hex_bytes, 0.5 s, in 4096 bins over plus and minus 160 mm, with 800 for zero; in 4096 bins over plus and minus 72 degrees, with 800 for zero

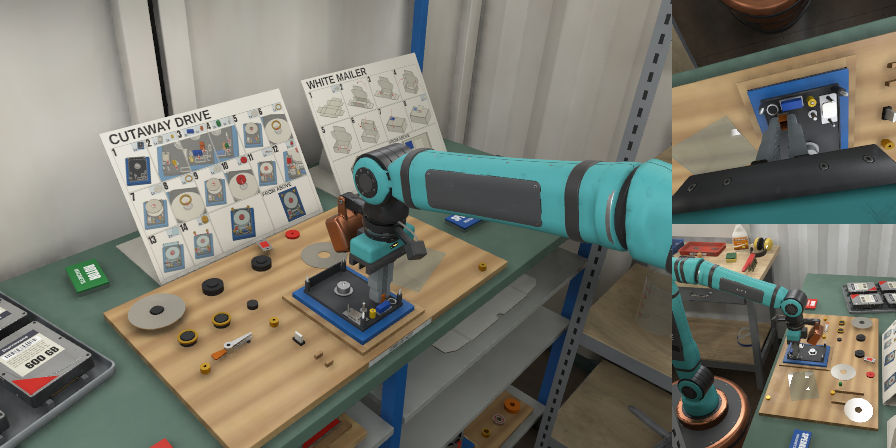R 82 592 779, 0 100 0, -72 0 -70, 11. Base. Camera 647, 1 51 86, 100 -1 0

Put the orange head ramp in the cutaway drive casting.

7EB7F678E800800800C2E800800800
